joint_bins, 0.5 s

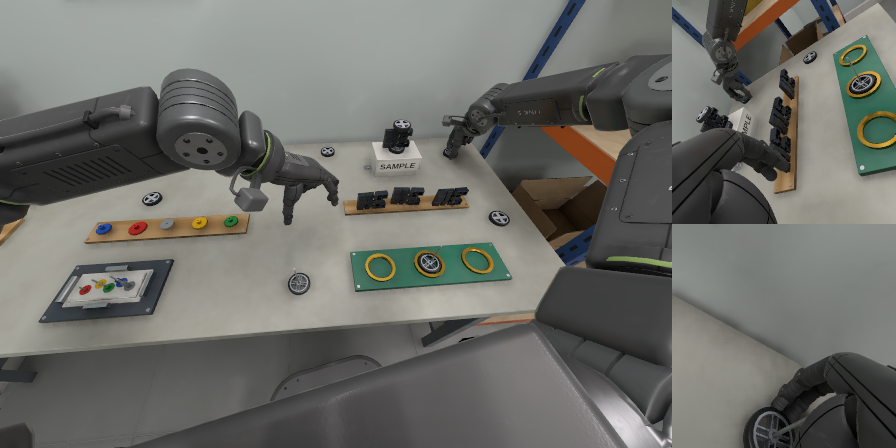R joints -55 131 19 72 -83 31 -128, 610 -509 813, 0 0 -100, 86 -51 0, 37, tips 13 12 104, 20 62 106, 5 62 105, -8 34 54, -18 33 49. L joints 98 31 -80 122 89 -64 24, 382 -42 932, 0 0 -100, -32 95 0, 75, tips 12 5 105, 20 -83 106, 5 -83 105, -8 -34 55, -18 -33 50. Torso joints 560. Base. Camera 126 -20 1222, 59 -15 -80, -25 -97 0

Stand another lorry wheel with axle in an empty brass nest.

143 126 130 129 135 143 116 70 129 122 130 128 129 128 128 129 128 128 128 127 128 128 126 128 128 128 128 128 128 128 237 128 128 128 128 128 128 128 128 128 128 128 128 128 128 128 128 128 128 128
